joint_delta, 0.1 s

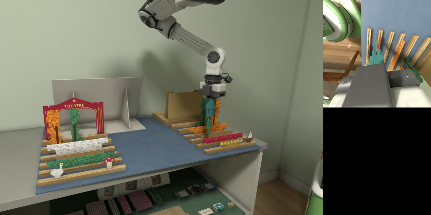R joints 20 87 133 133 -55 -63 115, 386 -202 166, 0 0 -100, 99 -15 0, 1. Torso joints 605. Base. Camera -15 637 427, 59 -76 -26, -78 -62 3

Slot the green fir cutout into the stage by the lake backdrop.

R435532447481423500435499 B500500500
